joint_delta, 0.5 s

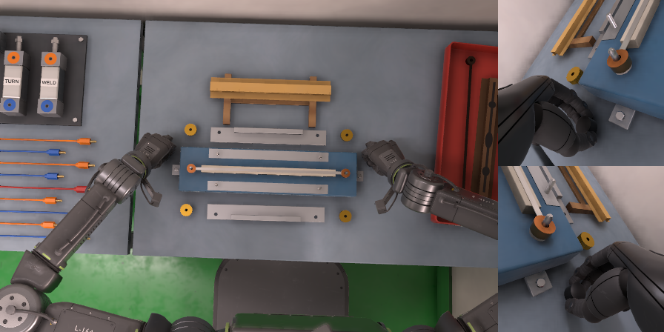R joints 106 61 -123 128 53 -44 54, 454 -167 13, 0 0 -100, 86 50 0, 14, tips 12 25 104, 21 51 106, 5 52 105, -8 33 49, -18 33 44. L joints 109 84 -124 120 79 -40 8, 453 313 13, -1 0 -100, -87 50 0, 14, tips 13 -25 104, 20 -51 105, 5 -53 105, -8 -33 49, -18 -33 44. Torso joints 600. Base. Camera 300 108 1240, 11 1 -99, 3 -100 0

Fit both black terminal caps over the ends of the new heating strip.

R582462551552599420533486t502512497i499493498m500495498r500501499l500501499 L558505568585515385581486t501489497i499506498m500505498r500500499l500499500 B500500500
